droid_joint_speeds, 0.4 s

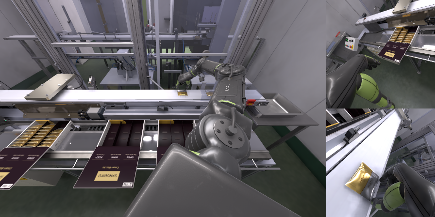R joints 102 90 -123 43 145 -65 -100, 339 -727 140, 12 -17 -98, 83 56 1, 30, tips 15 16 124, 15 78 125, 6 43 74, -10 40 66, -21 39 60. L joints 82 59 -49 120 72 -101 51, 450 252 360, 0 0 -100, -100 0 0, 96, tips 15 12 123, 21 -106 124, 4 -106 125, -13 -107 122, -28 -104 102. Torso joints 385. Base. Head -56 45. Camera 67 -70 621, 40 -58 -71, -83 -56 0

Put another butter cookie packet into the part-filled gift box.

[0.08, 0.37, 0.27, 0.61, -0.53, 0.12, 0.34, 0.69, 0.000, 0.000, 0.000, 0.000, 0.000, 0.000, 0.000, 0.000, 0.000, 0.000, 0.000, 0.000, 0.000, 0.000, 0.000, 0.00, 0.00, 0.00, 0.00, 0.00, 0.00, 0.00, 0.00, 0.000, 0.000, 0.000, 0.000, 0.000, 0.000, 0.000, 0.000, 0.000, 0.000, 0.000, 0.000, 0.000, 0.000, 0.000, 0.000, 0.000, 0.000, 0.000, 0.00, 0.00]
